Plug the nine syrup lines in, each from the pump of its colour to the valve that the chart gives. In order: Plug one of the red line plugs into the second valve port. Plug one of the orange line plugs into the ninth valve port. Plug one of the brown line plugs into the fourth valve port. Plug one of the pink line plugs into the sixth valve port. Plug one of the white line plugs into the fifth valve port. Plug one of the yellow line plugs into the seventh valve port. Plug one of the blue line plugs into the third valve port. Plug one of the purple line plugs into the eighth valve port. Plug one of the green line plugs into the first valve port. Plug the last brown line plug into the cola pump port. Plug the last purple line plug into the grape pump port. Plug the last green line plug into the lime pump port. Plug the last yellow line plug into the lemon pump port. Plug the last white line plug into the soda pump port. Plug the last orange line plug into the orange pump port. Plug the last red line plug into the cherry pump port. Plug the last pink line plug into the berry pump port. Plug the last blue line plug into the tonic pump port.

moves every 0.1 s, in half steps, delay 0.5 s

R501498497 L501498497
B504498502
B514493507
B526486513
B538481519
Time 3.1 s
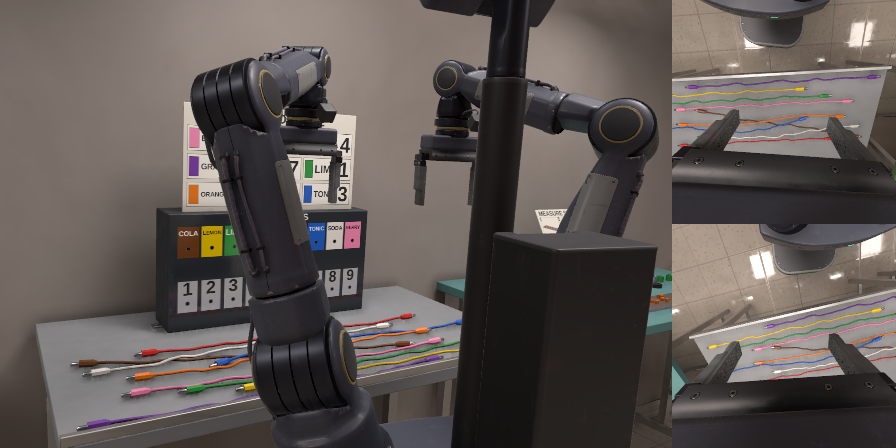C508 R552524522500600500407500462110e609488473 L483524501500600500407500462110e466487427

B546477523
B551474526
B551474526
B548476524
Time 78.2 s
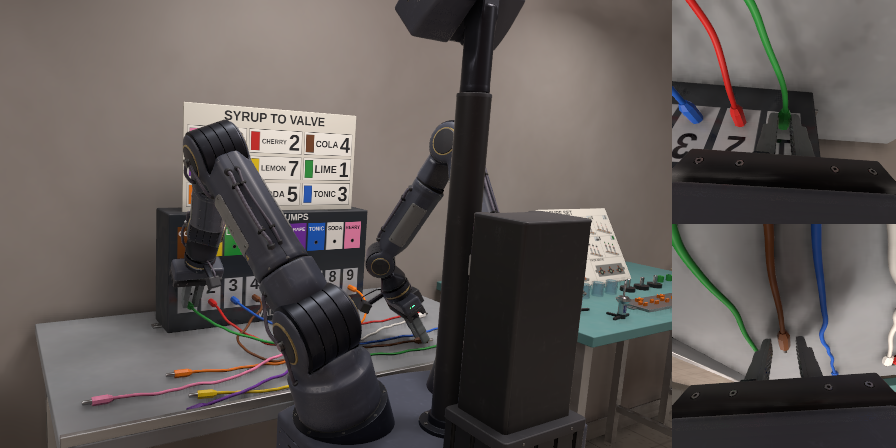C508 R556613582550585518467500594029e561496553 L415598580475586544413500450015e447504492

hold
hold
hold
hold
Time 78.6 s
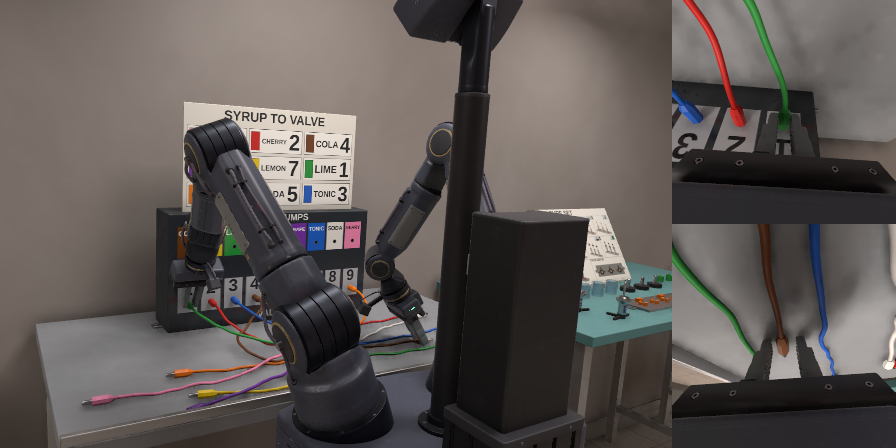C508 R556614582550585517467500594029e561496553 L415598580474585545413500450015e448503491

L501498497
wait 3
L502498499
hold
hold
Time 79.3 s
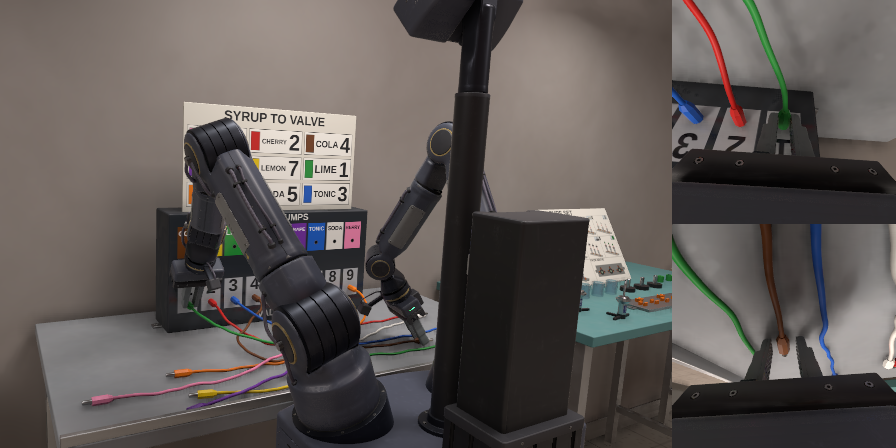C508 R556614582550585518467500594029e561496553 L415598580474585545413500450015e448503491

hold
R502498499500500500471 L502498499500500500515
hold
hold
hold
R501500497
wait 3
L503496494
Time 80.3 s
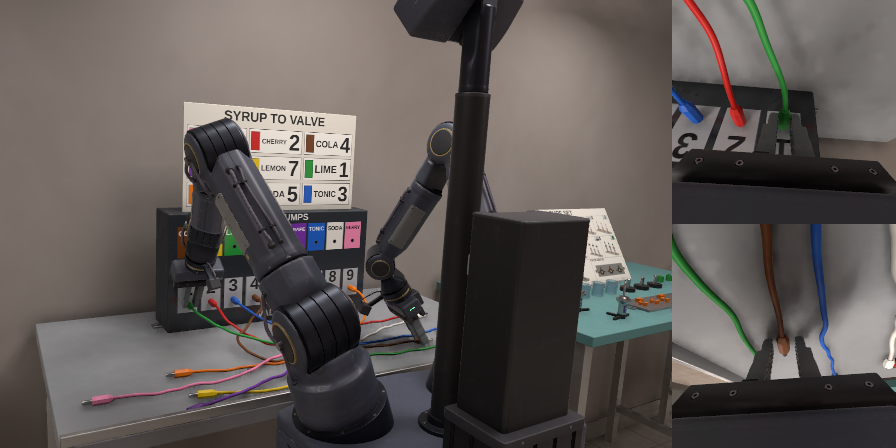C508 R556614582550585517467500594016e561496553 L415597580474585545413500450015e448503491

L510484476
R500494500 L516474457500496500500
R488476504501496502500 L516476446500486500500
R476456511502490504500 L515486444500474500500
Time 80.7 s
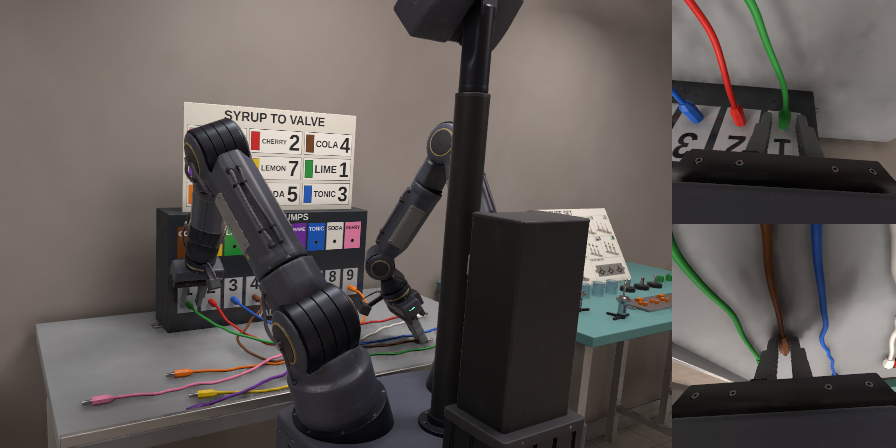C508 R556614582550585518467500594015e561496553 L415597580474585545413500450030e448503491

R461438516503480505500 L513492441500468500500
R449426519502472508500 L514496438500464500500
R438422515502466508500 L515498435500462500500
R430422513504464507500 L515500435498462501500
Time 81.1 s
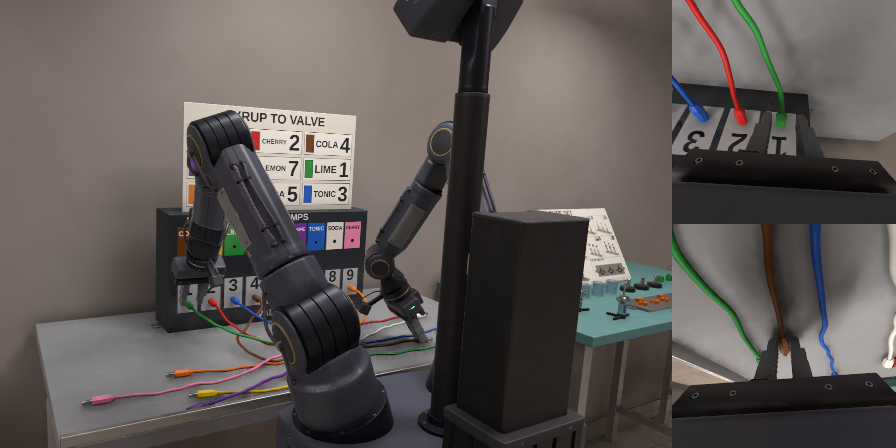C508 R555612582550585518465500594015e562495552 L418594572472585544416500446030e452498485

R422424510505462509500 L513502436498462501500
R417430506503462510500 L513502436500464500500
R412438502503464510500 L515502435500464500500
R410444498505464509500 L513504436500462500500
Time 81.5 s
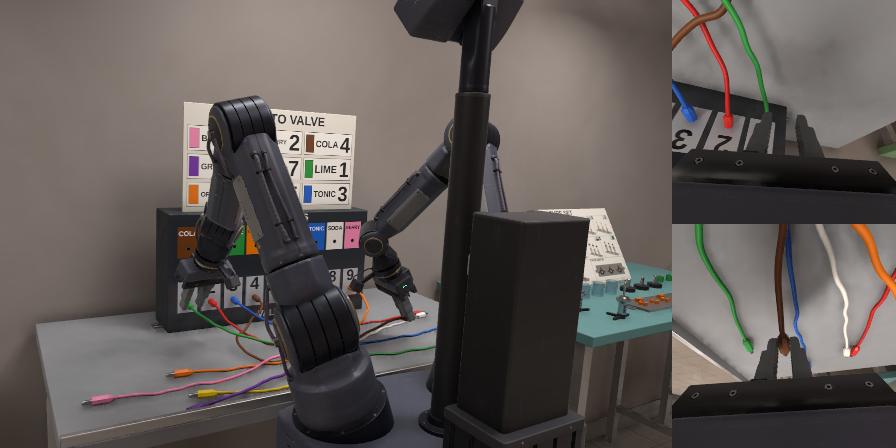C508 R544597586541587528448496585015e570490545 L421593559461585536433501426030e462492481

R404448495505462509500 L515506435500462500500
R401452490503462510500 L515506435498464501500
R398458484503464510500 L515504435498462501500
R397462481503464510500 L517506434500462500500
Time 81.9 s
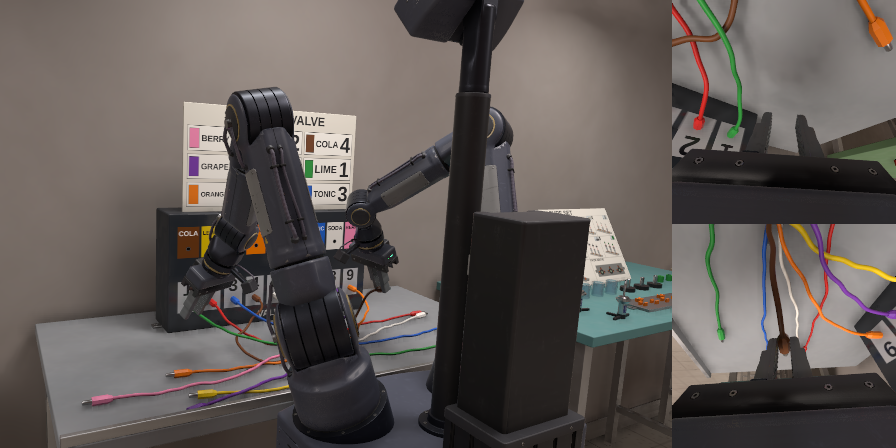C508 R526581587525588540427490567015e574488541 L424593545453585523456500410030e468489478

R394468480503462510500 L517506434500464500500
R397474478503462510500 L515506435500464500500
R394476475506462511500 L517508434500462500500
R394478475506462511500 L519508433498462501500
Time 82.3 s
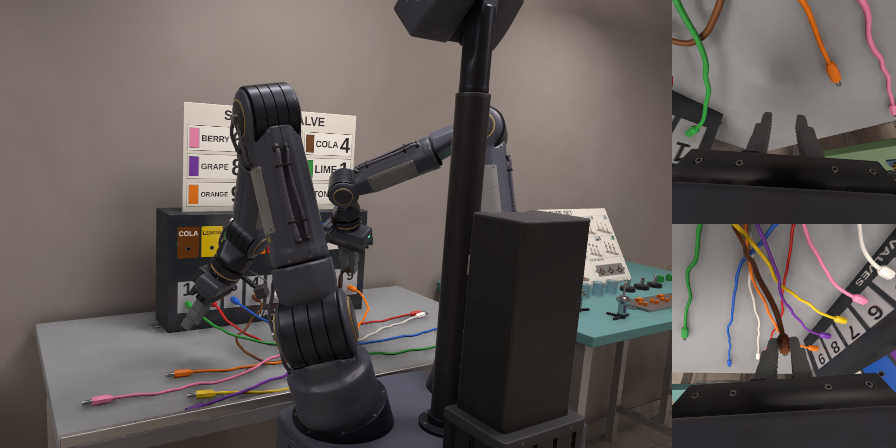C508 R504571585507588547412484544015e570488540 L427595531448585509483500402030e470487475

R394480475503464510500 L518508436498464501500
R395482477503464510500e455520517 L518508436500464500500
R393486478503464510500 L518508436500462500500
R395490482503464510500 L519508438500464500500
